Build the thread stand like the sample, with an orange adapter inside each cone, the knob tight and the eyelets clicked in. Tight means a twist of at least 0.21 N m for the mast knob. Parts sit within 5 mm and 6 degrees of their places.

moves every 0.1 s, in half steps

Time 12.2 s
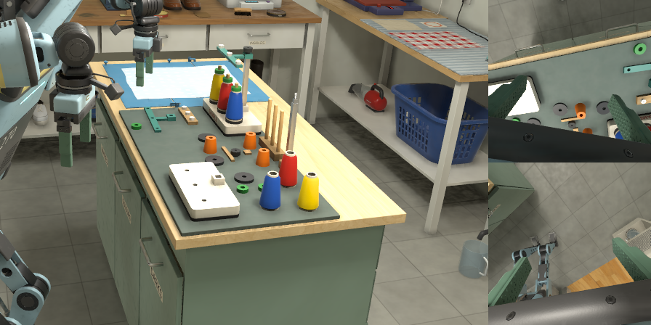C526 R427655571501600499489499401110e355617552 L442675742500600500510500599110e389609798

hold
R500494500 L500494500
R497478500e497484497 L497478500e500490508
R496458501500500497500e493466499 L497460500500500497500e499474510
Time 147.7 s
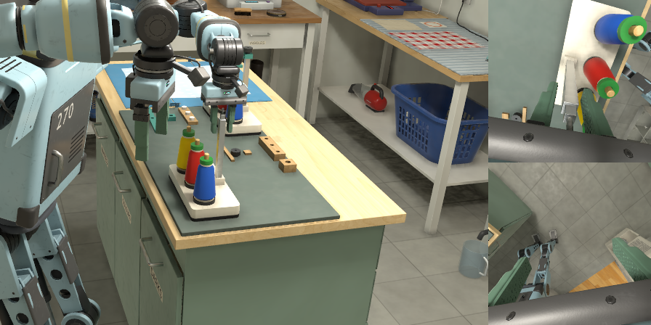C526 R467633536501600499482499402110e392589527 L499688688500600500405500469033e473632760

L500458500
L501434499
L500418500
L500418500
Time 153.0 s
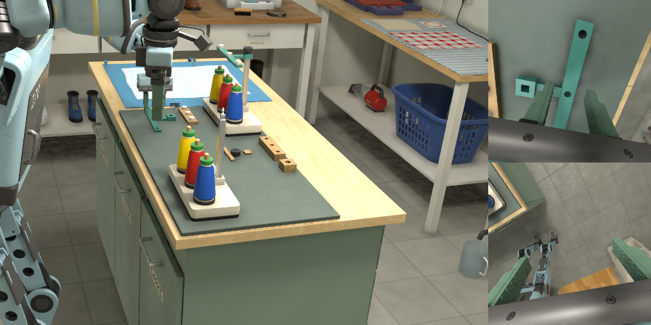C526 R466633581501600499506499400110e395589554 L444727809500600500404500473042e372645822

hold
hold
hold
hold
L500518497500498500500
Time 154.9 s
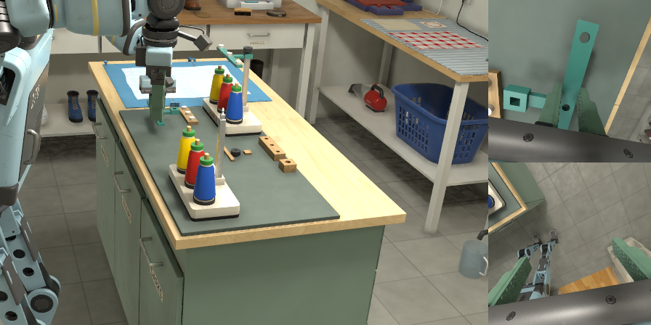C526 R466633581501600499506499400110e394589554 L448722796500600500404500472021e379645821

L531446409
L531446409500498500500
L531448409e562484480
L531448409e566480476
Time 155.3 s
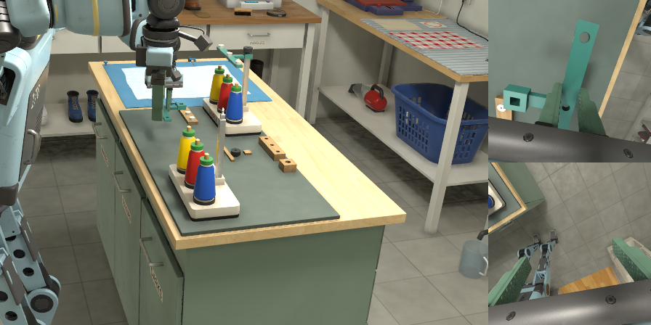C526 R466633581501600499506499400110e395589554 L453712778500600500404500471021e391643818

L531448409e565482471
L531448409e568484466
L531448409e570480460
L531452409e570480454
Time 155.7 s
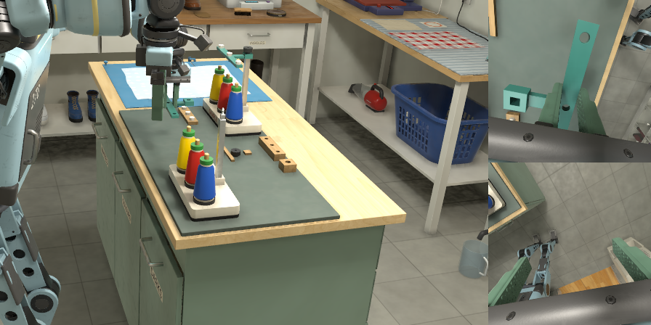C526 R466633581501600499506499400110e395589554 L460700756500600500404500471021e406639810

L533448406499498499500e568476449
L532448408
L529450408
L531452409
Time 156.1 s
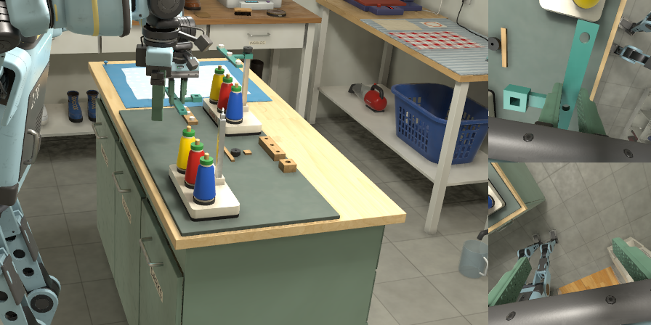C526 R466633581501600499506499400110e395589554 L466690739500600500405500470021e420634797

L532450408
L529450408
L529450408
L531452409500498500500
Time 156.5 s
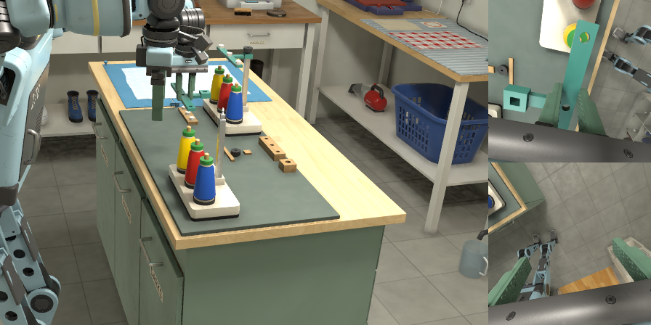C526 R466633581501600499506499400110e395589554 L473677716500600500405500470021e432628781

L532452408e538466411
L531452406
L531452406
L531454409
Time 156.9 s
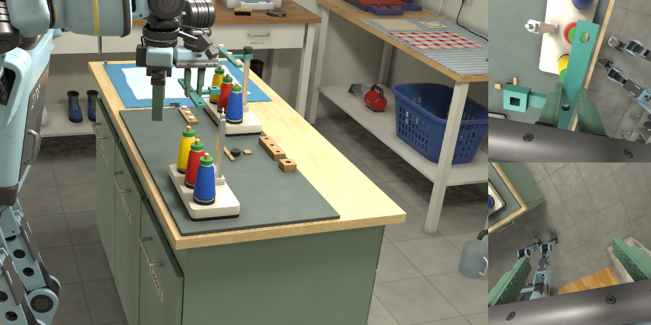C526 R466633581501600499506499400110e395589554 L480667696499600500405499470021e439622760

L528460412
L525466421
L519484443
L511500469
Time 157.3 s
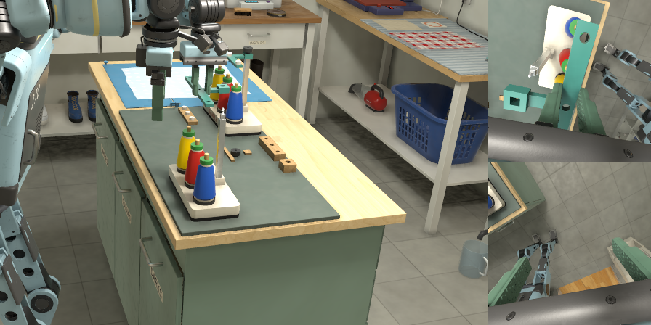C526 R466633580501600499506499400110e395589554 L485660679499600500405499470021e441619741

hold
L501502499
hold
hold
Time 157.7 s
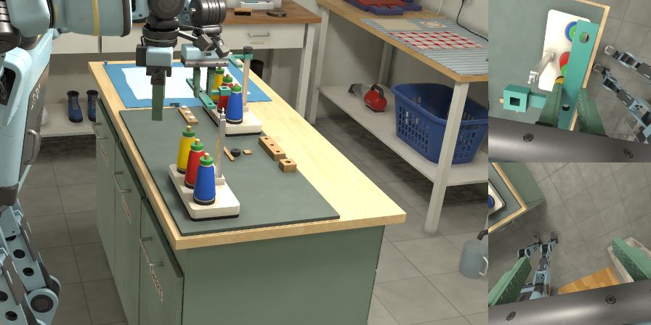C526 R466633581501600499506499400110e395589554 L485661678500600500405500470021e441619739

L500516500
L500532500
L500542500
L500540500
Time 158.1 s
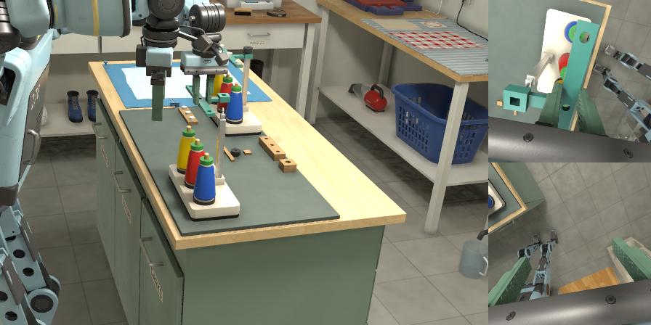C526 R466633581501600499506499400110e395589554 L485665677500600500405500470021e441622740

L500532500
L500524500
L500526500
L500534500
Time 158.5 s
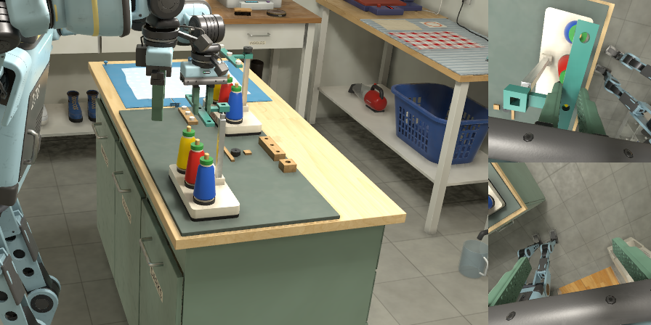C526 R466632581501600499506499400110e394589554 L485673677500600500405500470021e442625741

L500532500
L500522500
L500510500
hold
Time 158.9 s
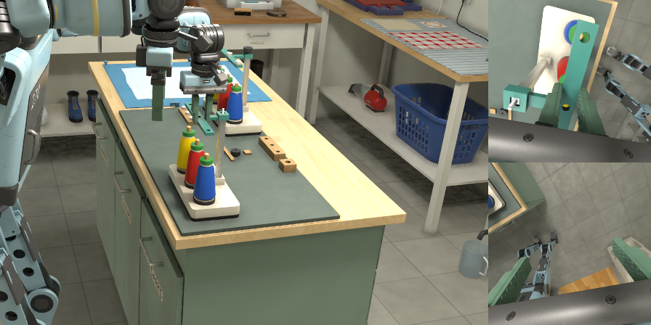C526 R466633581501600499506499400110e395589554 L485678677500600500405500470021e443628741

hold
L500500500500502500517
hold
L500500500500500500500
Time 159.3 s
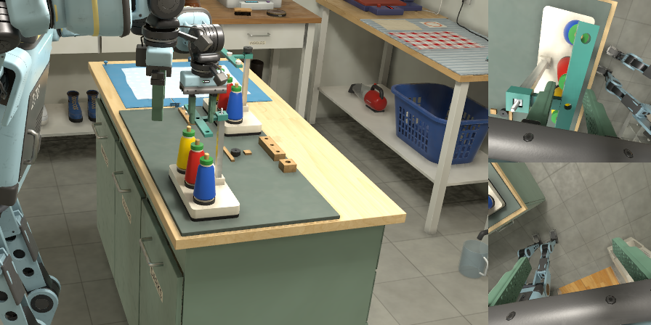C526 R466633581501600499506499400110e395589554 L485678677500600500404500470038e443628741

hold
hold
hold
L499480501
L501460504500498500500
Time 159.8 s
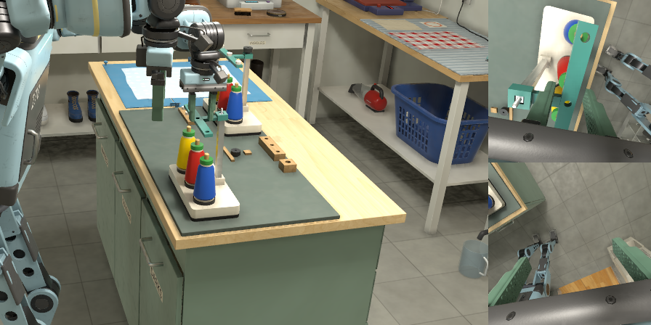C526 R466633581501600499506499400110e395589554 L485675678500600500405500470038e442627741

L507448518500492500500
L513450538499486499500
L523478565496478499500
L529514585496470499503
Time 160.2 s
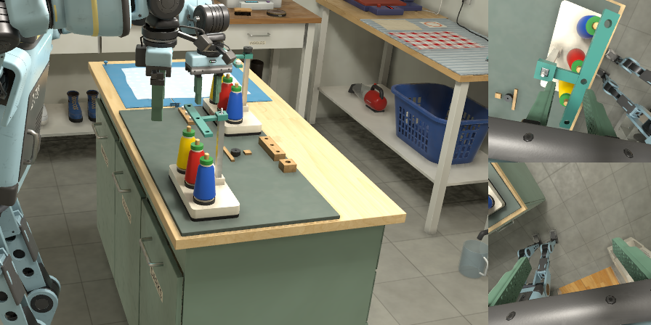C526 R466633580501600499506499400110e394589554 L488668685501600498408500460038e441623747

L530542592496460499500
L532552588496452496500
L530562583496444496500
L529566579494436494500
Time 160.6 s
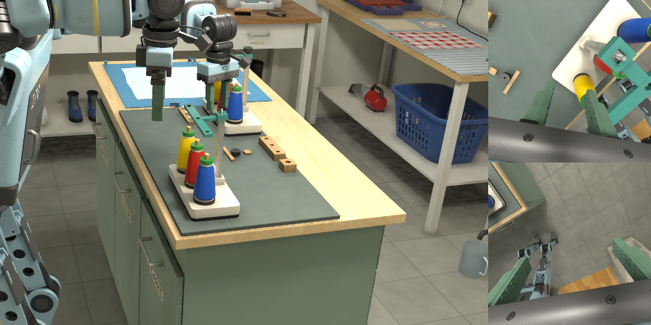C526 R466633581501600499506499400110e395589554 L496680707505600495432500427041e440629762

L529566579496432493500
L529566579497430492500e483522548
L529568576499428490500
L527568578499428490500
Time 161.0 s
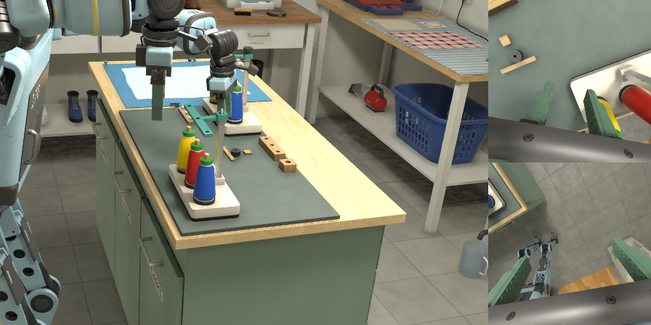C526 R466632581501600499506499400110e394589554 L502693721512599497472500404041e436635773

L526570579499432490500
L527568580500440492500
L529570579501448493500
L526570576501456493500
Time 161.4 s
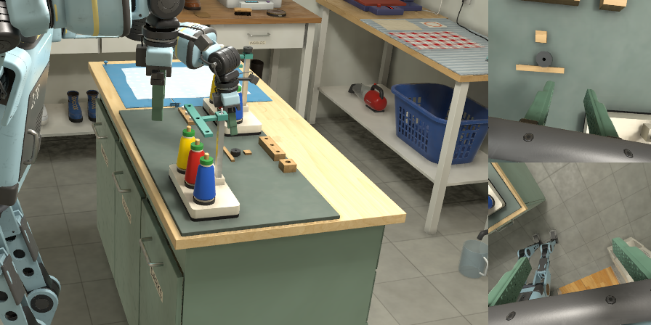C526 R466633581501600499506499400110e395589554 L509710741519598504522500403041e434642778

L523568571503466494500
L520564565501474496500
L514548545500482497500
L507530527501488499500
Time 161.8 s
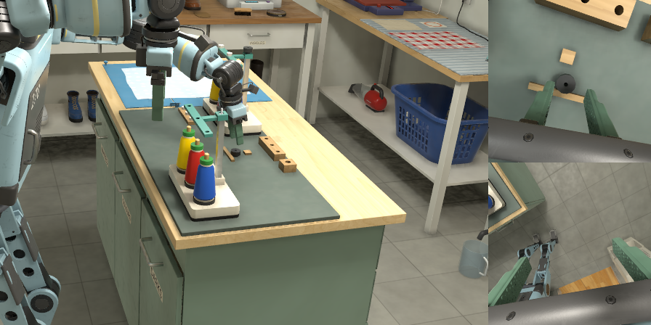C526 R466633581501600499506499400110e395589554 L513722752520598508539499408041e434649778

L504514510
L501504501
hold
hold
L500510500
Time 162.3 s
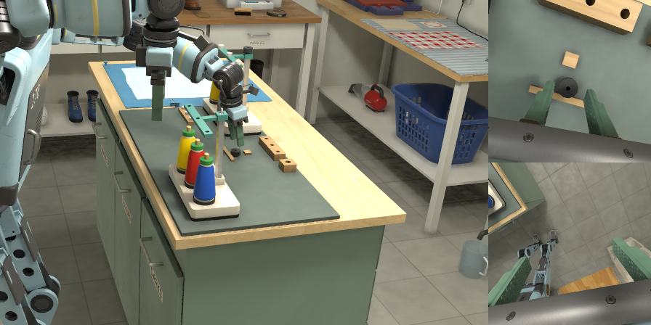C526 R466633581501600499506499400110e395589554 L513723753520598509541500409041e434650778

L500522500
L500536500500498500500
L500542500
L500534500
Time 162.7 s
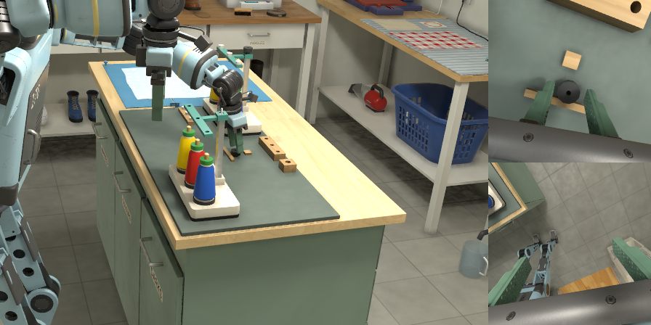C526 R466633581501600499506499400110e395589554 L513730753520598509542500409041e434654776

L500520500500500500460
L500508500
L500504500
hold
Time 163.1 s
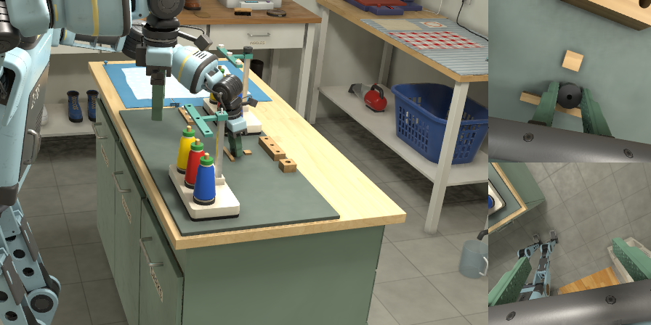C526 R466632581501600499506499400110e394589554 L513733753520598509542500409030e434655775

hold
hold
hold
L500482494
L497460483
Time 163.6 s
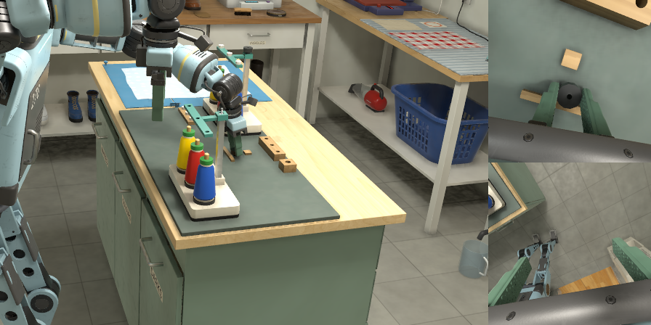C526 R466633581501600499506499400110e395589554 L513732753520598509542500409030e434655775

L494434463500498500500
L490422445500496500500
L488414435500494500500
L488416429500492500500e513448482
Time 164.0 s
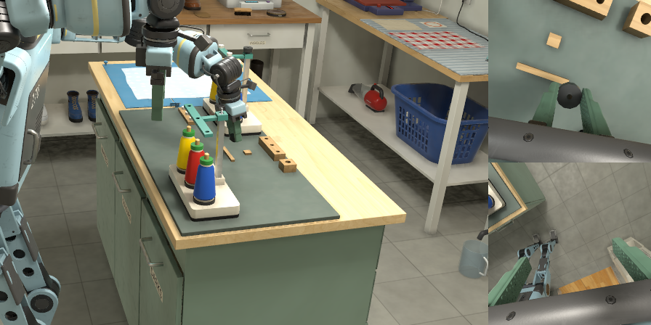C526 R466633581501600499506499400110e394589554 L511713740520597510545500411029e435646776

L487418428500492500500
L487418428500490500500
L487418428499490501500
L487420428499488501500
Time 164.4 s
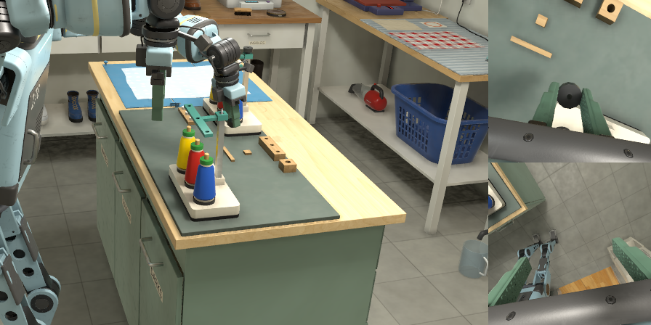C526 R466633581501600499506499400110e395589554 L507696725519598511551499414029e438636769

L487420428500488500500
L485418427500488500500
L485420427500490500500
L487422425500492500500
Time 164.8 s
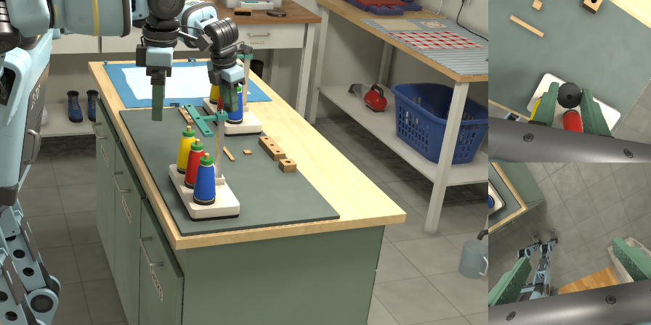C526 R466633581501600499506499400110e395589554 L504678709518597512558499419029e440627759

L488422427500492500500
L487422425500492500500
L487428428500494500500
L487438434
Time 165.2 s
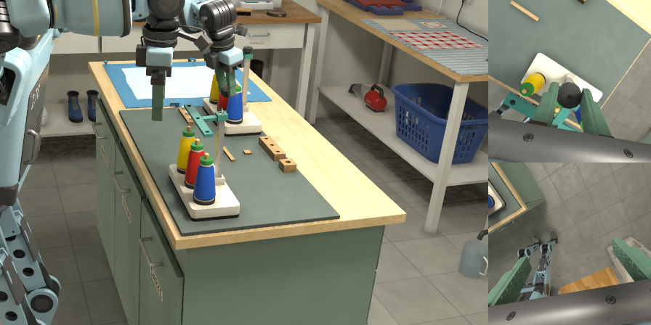C526 R466633581501600499506499400110e395589554 L501662693518598513562500422029e441619744

L490464453500498500500
L496488473
L499502490
hold
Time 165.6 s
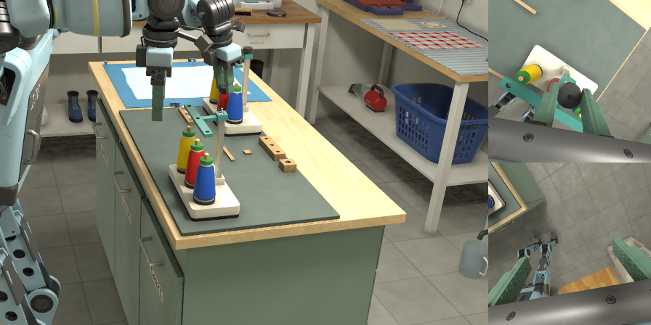C526 R466633581501600499506499400110e395589554 L500659688518597514563500422029e440617738

hold
hold
L500520500
L499538501501502501500
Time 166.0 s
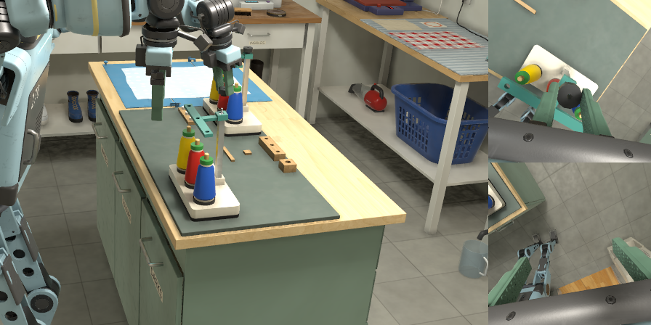C526 R466633581501600499506499400110e394589554 L500662688518597514563500422029e440617738

L500544503501514501500
L501536501500528500500
L500530500499534501500
L499526499500532500500
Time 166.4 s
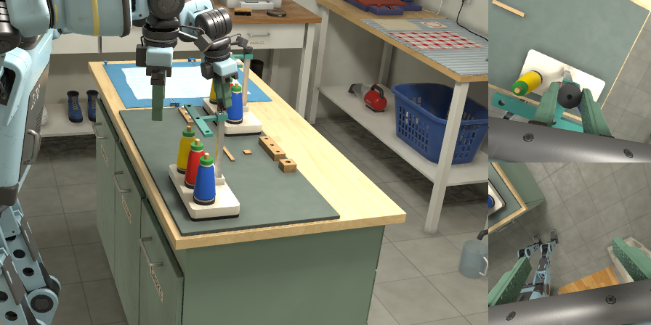C526 R466633581501600499506499400110e395589554 L500669688519598510546500411029e441622742

L500522500500520500500
L499522499
hold
L500524500
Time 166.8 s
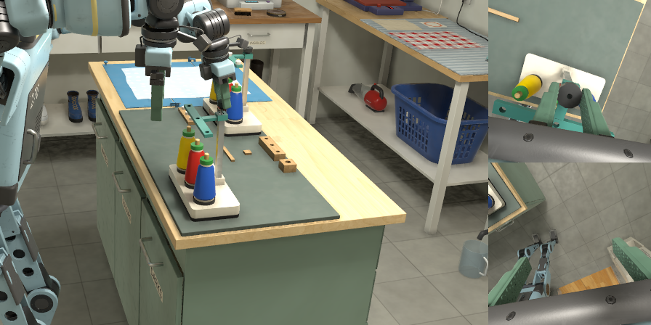C526 R466633581501600499506499400110e395589554 L500669688521597509541500409029e441622744

hold
hold
L500508500
L500492500
L500474500
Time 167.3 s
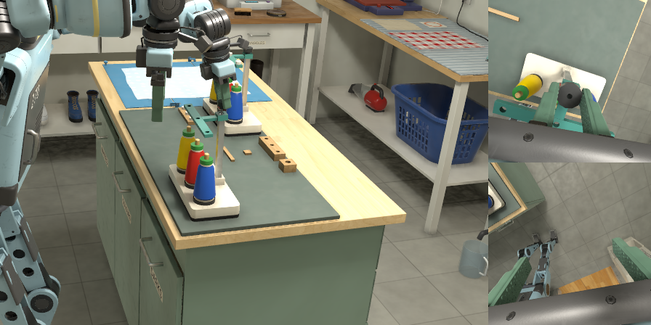C526 R466633581500600499506499400110e395589554 L500669688520598509540500409029e442622743

L500456500
L497458500
L499474499
L501488499
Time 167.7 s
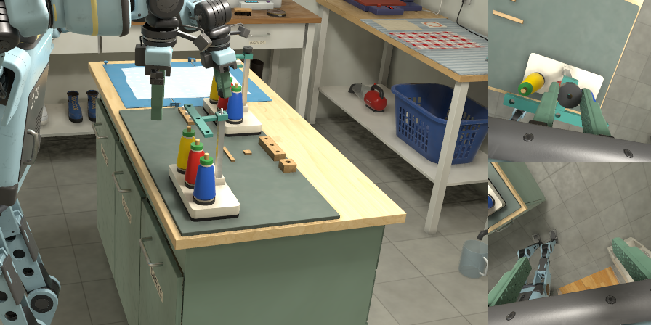C526 R466632581501600499506499400110e394589554 L499661688520598509541500409029e440618742

hold
L500500500
hold
L499502501
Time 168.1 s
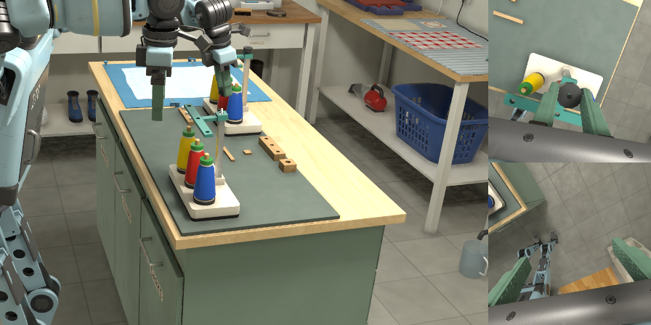C526 R466632581501600499506499400110e394589554 L500661688520598509541500409029e440618742

L497518500501500496500
L497532497501502493500
L497536497503514494500
L499530499500528497500
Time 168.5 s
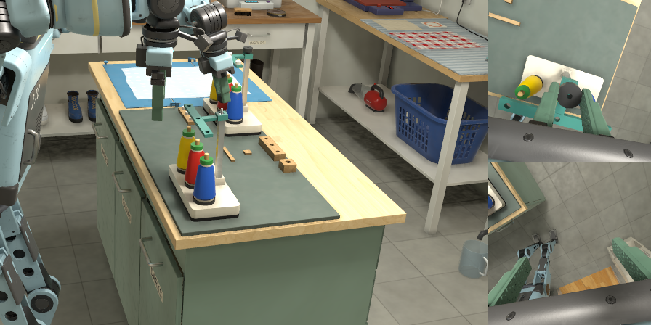C526 R466633581501600499506499400110e395589554 L499666687524597510537500407029e441620744

L499528499500534500500
L500524500500532500500
L500520500500520500500
L500518500
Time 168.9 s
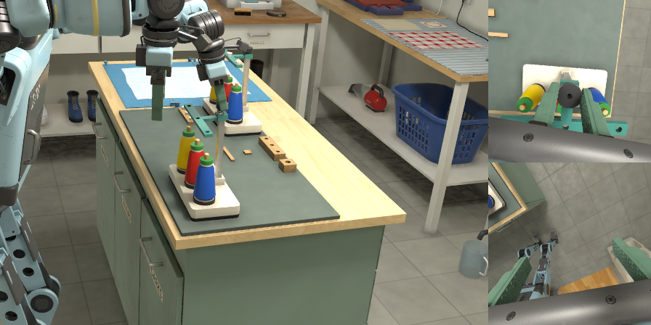C526 R466632581501600499506499400110e394589554 L499671687526597504516500401029e441623748

hold
hold
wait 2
L500502500
L500500500500500500513
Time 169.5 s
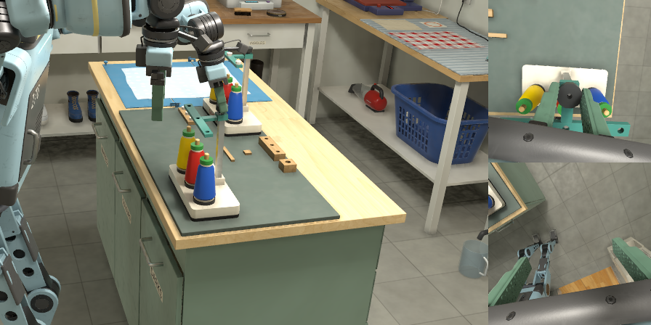C526 R466633581501600499506499400110e395589554 L499672687526596504516500401029e441624748

hold
hold
L500498500
hold
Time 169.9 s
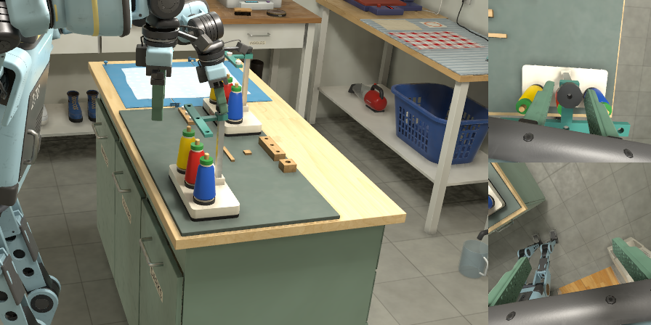C526 R466632581501600499506499400110e395589554 L499672687526596504516500401042e441623748

L499500499499500507500
L499502499497500511500
L499504499496500518500
L497504500494500525500
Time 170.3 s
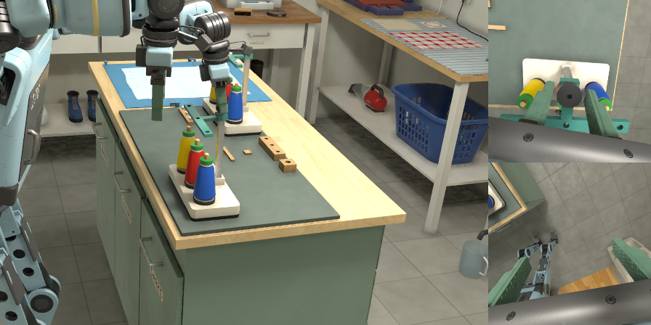C526 R466633581501600499506499400110e395589554 L499672687518598503516500401042e442624746

L497502500494500525500
L497502500496500521500
L499502499497500514500
L499502499500500508500
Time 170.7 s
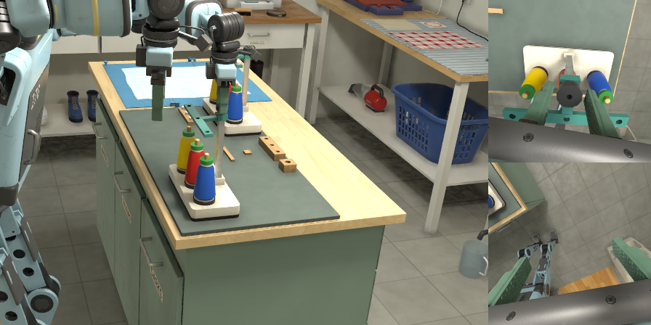C526 R466633581501600499506499400110e395589554 L498672687501600499516499401042e442627741

hold
hold
hold
L501500501500458500500
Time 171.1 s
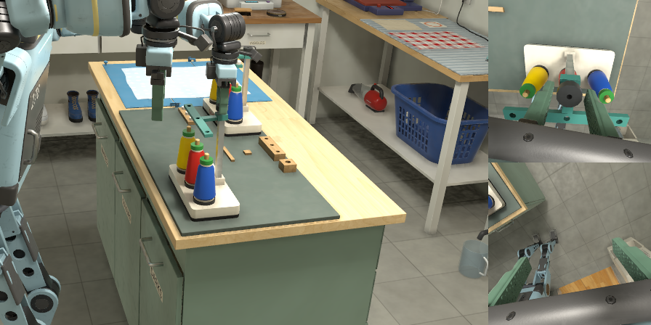C526 R466633581501600499506499400110e395589554 L498673687501600500519500402042e442627740

L501500501500418500500
L500500500500402500500
L500500500500400500500
L500498500500400500500
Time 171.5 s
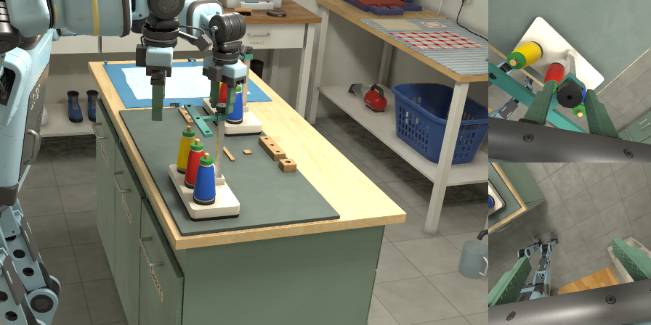C526 R466633581501600499506499400110e395589554 L498672687500600500580500440042e442626740

L500500500500402500500
L500500500500402500500
L500500500500406500500e497488500
L500500500500428500500
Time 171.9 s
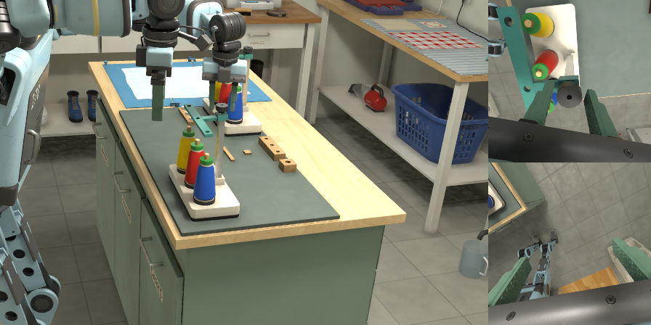C526 R466633581501600499506499400110e395589554 L498672687501600500600499499042e442625740

L499500499500456500500
L500500500500480500500
hold
hold
